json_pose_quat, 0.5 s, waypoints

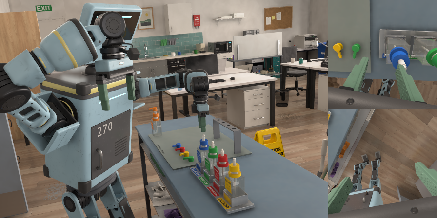R 361 -270 1334, 0 0 -100, 0 -100 0, 110. L 369 305 1064, -1 0 -100, 55 -83 -1, 48. Base. Camera 886 -922 1515, -49 84 -25, 87 48 -9
{"right": {"position": [0.361, -0.270, 1.334], "rotation": [0.001, -1.000, 0.001, -0.001], "gripper": 0.110}, "left": {"position": [0.369, 0.305, 1.064], "rotation": [0.003, -0.957, -0.289, 0.004], "gripper": 0.048}, "base": [0.000, 0.000, 0.000]}

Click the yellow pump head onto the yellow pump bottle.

{"right": {"position": [0.361, -0.269, 1.335], "rotation": [0.000, -1.000, 0.001, -0.001]}, "left": {"position": [0.292, 0.379, 1.001], "rotation": [0.001, -0.926, -0.377, 0.004]}}
